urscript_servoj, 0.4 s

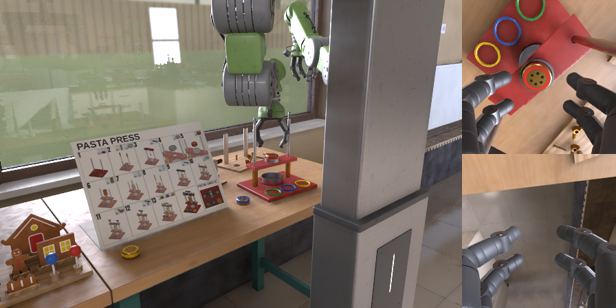R joints 28 27 66 31 96 158 80, 533 -513 378, -2 -27 -96, 100 -8 0, 39, tips 18 -28 147, 18 27 147, -18 27 146, -18 -27 146. L joints -50 17 59 21 40 -119 -50, 423 -210 166, 0 0 -100, 76 65 0, 61, tips 18 38 147, 18 -39 146, -18 -38 147, -18 38 147. Torso joints 822. Base. Camera -515 693 509, 76 -58 -28, -61 -79 -2
servoj([0.4949, 0.4769, 1.1433, 0.5411, 1.6710, 2.7511, 1.3957]) # right
rq_move(176) # right
set_thumb([0.018, -0.028, 0.147]) # right
set_index([0.018, 0.027, 0.147]) # right
set_middle([-0.018, 0.027, 0.146]) # right
set_ring([-0.018, -0.027, 0.146]) # right
servoj([-0.8719, 0.3000, 1.0226, 0.3603, 0.7011, -2.0709, -0.8647]) # left
rq_move(132) # left
set_thumb([0.018, 0.038, 0.147]) # left
set_index([0.018, -0.039, 0.146]) # left
set_middle([-0.018, -0.038, 0.147]) # left
set_ring([-0.018, 0.038, 0.147]) # left
set_torso([0.822])
set_base([0.000, 0.000, 0.0000])

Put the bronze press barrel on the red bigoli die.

servoj([0.4939, 0.4792, 1.1401, 0.5414, 1.6713, 2.7501, 1.3973]) # right
set_thumb([0.018, -0.027, 0.147]) # right
set_middle([-0.018, 0.027, 0.147]) # right
set_ring([-0.018, -0.027, 0.147]) # right
servoj([-0.7340, 0.3713, 1.1002, 0.3031, 0.7903, -2.2198, -0.9105]) # left
set_index([0.018, -0.038, 0.146]) # left
set_middle([-0.018, -0.039, 0.146]) # left
set_base([0.000, 0.000, 0.0002])
